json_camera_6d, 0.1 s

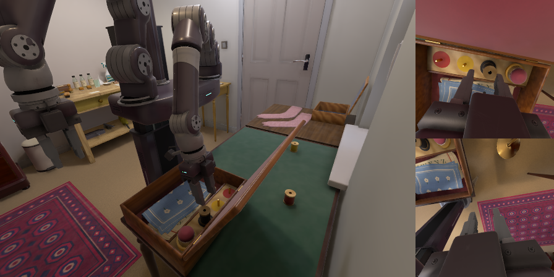R -319 42 424, 6 88 48, -60 41 -68, 34. L -6 165 548, 23 91 34, -61 40 -69, 43. Base. Camera 1269, -6 -88 -47
{"right": {"position": [-0.319, 0.042, 0.424], "rotation": [0.794, 0.250, -0.554, -0.605, 0.410, -0.683], "gripper": 0.034}, "left": {"position": [-0.006, 0.165, 0.548], "rotation": [0.763, 0.048, -0.645, -0.606, 0.402, -0.687], "gripper": 0.043}, "base": [0.000, 0.000, 0.000]}

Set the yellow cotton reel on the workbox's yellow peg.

{"right": {"position": [-0.318, 0.041, 0.424], "rotation": [0.794, 0.250, -0.554, -0.605, 0.408, -0.683], "gripper": 0.034}, "left": {"position": [0.028, 0.139, 0.571], "rotation": [0.767, 0.066, -0.639, -0.605, 0.407, -0.684], "gripper": 0.043}, "base": [0.000, 0.000, 0.000]}
